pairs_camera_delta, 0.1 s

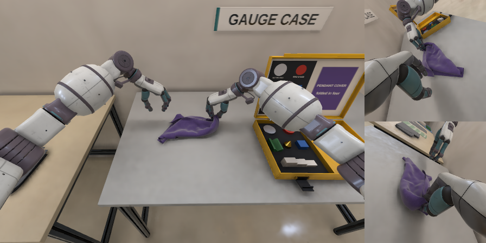R 162 -24 797, -3 71 70, -96 -21 17, 0, tips 21 44 154, 31 60 154, 10 59 153. L -125 -68 768, 2 72 70, -100 8 -5, 43, tips 22 -27 153, 30 -90 154, 6 -91 154. Base. Head 0 45. Camera 593, 0 -71 -70

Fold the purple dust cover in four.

R: position x=+0 y=+0 z=+0 thumb thumb_x=+5 thumb_y=+39 thumb_z=-18 index index_x=-3 index_y=-24 index_z=-13 middle middle_x=-3 middle_y=-10 middle_z=-5 | L: position x=+15 y=+1 z=+4 rotation rx=+0.5 ry=-6.8 rz=-6.7 grip=-3 thumb thumb_x=+0 thumb_y=-3 thumb_z=+0 index index_x=+0 index_y=+0 index_z=+0 middle middle_x=-1 middle_y=+0 middle_z=+0 | base forward=+0 left=+0 turn_left=+0.0
